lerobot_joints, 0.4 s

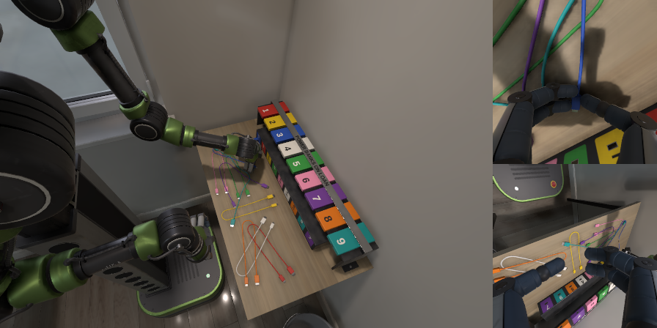R joints -4 -46 136 -9 -79 -77, 230 -157 176, 24 53 -81, 0 84 54, 25, tips 0 -22 130, 12 21 130, -12 21 130. L joints -19 5 69 -42 -61 -98, 498 143 -1, 1 0 -100, 70 72 1, 6, tips 0 15 128, 12 -5 130, -12 -11 130. Torso joints 782. Base. Camera 260 -436 910, 20 54 -82, 95 -33 1
{"right_j1.pos": -3.8, "right_j2.pos": -46.5, "right_j3.pos": 135.8, "right_j4.pos": -8.7, "right_j5.pos": -79.1, "right_j6.pos": -76.9, "right_grip.pos": 20, "right_thumb_x.pos": 0.0, "right_thumb_y.pos": -21.6, "right_thumb_z.pos": 129.6, "right_index_x.pos": 11.5, "right_index_y.pos": 20.7, "right_index_z.pos": 130.5, "right_middle_x.pos": -11.5, "right_middle_y.pos": 20.7, "right_middle_z.pos": 130.5, "left_j1.pos": -19.4, "left_j2.pos": 5.2, "left_j3.pos": 68.5, "left_j4.pos": -42.0, "left_j5.pos": -61.5, "left_j6.pos": -98.0, "left_grip.pos": 5, "left_thumb_x.pos": 0.0, "left_thumb_y.pos": 15.2, "left_thumb_z.pos": 127.8, "left_index_x.pos": 11.5, "left_index_y.pos": -4.8, "left_index_z.pos": 130.2, "left_middle_x.pos": -11.5, "left_middle_y.pos": -10.9, "left_middle_z.pos": 130.1, "t1.pos": 781.9, "forward.pos": 0.0, "left.pos": 0.0, "turn_left.pos": 0.0}

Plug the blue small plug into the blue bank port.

{"right_j1.pos": -3.8, "right_j2.pos": -46.5, "right_j3.pos": 135.8, "right_j4.pos": -8.7, "right_j5.pos": -79.1, "right_j6.pos": -76.9, "right_grip.pos": 20, "right_thumb_x.pos": 0.0, "right_thumb_y.pos": -21.8, "right_thumb_z.pos": 129.7, "right_index_x.pos": 11.5, "right_index_y.pos": 20.7, "right_index_z.pos": 130.2, "right_middle_x.pos": -11.5, "right_middle_y.pos": 20.7, "right_middle_z.pos": 130.2, "left_j1.pos": -19.3, "left_j2.pos": 4.0, "left_j3.pos": 72.5, "left_j4.pos": -40.9, "left_j5.pos": -63.7, "left_j6.pos": -100.4, "left_grip.pos": 0, "left_thumb_x.pos": 0.0, "left_thumb_y.pos": 12.4, "left_thumb_z.pos": 127.3, "left_index_x.pos": 11.5, "left_index_y.pos": -2.1, "left_index_z.pos": 129.0, "left_middle_x.pos": -11.5, "left_middle_y.pos": -8.8, "left_middle_z.pos": 128.7, "t1.pos": 781.9, "forward.pos": 0.0, "left.pos": 0.0, "turn_left.pos": 0.0}
